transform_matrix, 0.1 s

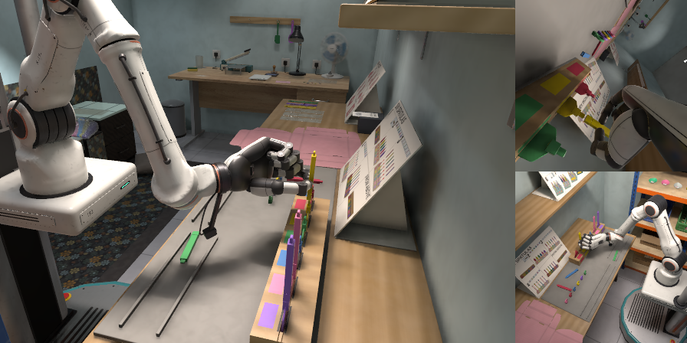R 723 2 976, 100 0 1, 0 100 1, 1, tips 26 51 154, 28 82 156, 9 65 89, -14 61 80, -31 60 72. Base. Camera 743 -712 1315, -18 89 -42, 98 21 3
matrix: 0.009 -0.002 1.000 0.723 0.012 1.000 0.002 0.002 -1.000 0.012 0.009 0.976; gripper: 0.001; thumb: 0.026 0.051 0.154; index: 0.028 0.082 0.156; middle: 0.009 0.065 0.089; ring: -0.014 0.061 0.080; little: -0.031 0.060 0.072
base: 0.000 0.000 0.000

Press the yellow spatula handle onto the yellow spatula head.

matrix: 0.029 0.012 1.000 0.723 0.017 1.000 -0.013 0.003 -0.999 0.017 0.029 0.972; gripper: 0.000; thumb: 0.029 0.068 0.146; index: 0.029 0.065 0.147; ring: -0.014 0.061 0.079; little: -0.030 0.060 0.072
